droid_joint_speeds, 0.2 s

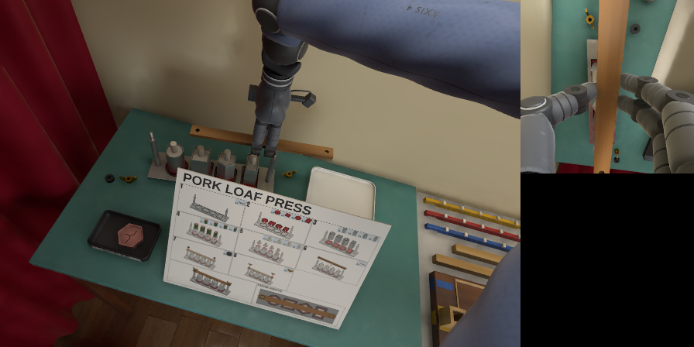R joints 123 33 -122 103 -72 23 -26, 773 -200 1022, 0 -1 -100, -100 -4 0, 22, tips 0 -22 176, 15 22 178, -15 22 178. Torso joints 629. Base. Camera 284 -190 1608, 56 -2 -83, 16 -98 13

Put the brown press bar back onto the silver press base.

[-0.06, -0.33, 0.16, -0.06, 0.03, 0.06, 0.31, 0.95, 0.000, 0.000, 0.000, 0.000, 0.000, 0.000, 0.000, 0.000, 0.000, 0.001, 0.000, 0.000, 0.00]
